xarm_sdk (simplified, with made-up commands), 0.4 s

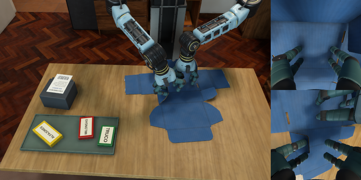R 570 -23 50, -4 38 -92, -9 92 38, 38, tips 19 -27 112, 19 27 112, -19 26 111, -19 -27 111. L 472 37 17, 0 0 -100, -12 99 0, 71, tips 19 44 131, 19 -43 131, -19 -43 131, -19 42 131. Base. Camera 1279 -147 802, -69 -4 -73, -3 100 -2
right.set_servo_cartesian([570.5, -23.4, 50.3, 157.6, 0.0, -174.5])
right.set_gripper_position(291)
right.move_thumb(18.6, -27.4, 111.7)
right.move_index(18.6, 27.1, 111.8)
right.move_middle(-18.6, 26.4, 111.1)
right.move_ring(-18.6, -26.7, 111.0)
left.set_servo_cartesian([472.0, 36.6, 16.6, -179.8, 0.1, -173.3])
left.set_gripper_position(543)
left.move_thumb(18.6, 44.2, 130.8)
left.move_index(18.6, -43.3, 130.9)
left.move_middle(-18.6, -42.9, 131.0)
left.move_ring(-18.6, 42.5, 130.6)
base.move(0.0, 0.0, 0.0)

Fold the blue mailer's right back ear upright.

right.set_servo_cartesian([556.9, -40.5, 84.9, 165.7, -0.3, -174.6])
right.set_gripper_position(323)
right.move_thumb(18.6, -30.6, 113.9)
right.move_index(18.6, 30.2, 113.9)
right.move_middle(-18.6, 30.7, 114.4)
right.move_ring(-18.6, -31.0, 114.2)
left.set_servo_cartesian([476.1, 49.3, 34.7, -179.6, -0.2, -173.3])
left.set_gripper_position(519)
left.move_thumb(18.6, 42.1, 131.0)
left.move_index(18.6, -39.4, 129.8)
left.move_middle(-18.6, -41.0, 130.8)
left.move_ring(-18.6, 38.9, 128.7)
